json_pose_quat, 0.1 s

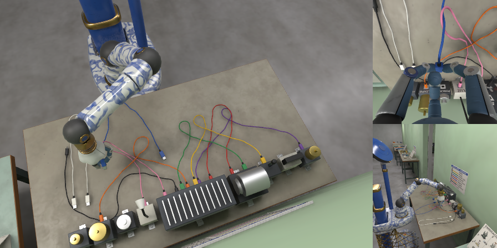R 520 -162 123, 10 -2 -99, 56 83 4, 16, tips 0 -5 144, 14 17 141, 18 -11 95. Base. Camera 862 32 1086, -37 15 -92, 34 94 2
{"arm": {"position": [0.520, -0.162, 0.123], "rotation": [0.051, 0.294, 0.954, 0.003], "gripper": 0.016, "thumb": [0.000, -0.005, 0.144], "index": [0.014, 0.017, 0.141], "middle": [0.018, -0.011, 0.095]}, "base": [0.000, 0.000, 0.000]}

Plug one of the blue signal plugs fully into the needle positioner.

{"arm": {"position": [0.541, -0.167, 0.117], "rotation": [0.096, 0.285, 0.954, 0.013], "gripper": 0.000, "thumb": [0.000, 0.010, 0.134], "index": [-0.001, -0.003, 0.130]}}
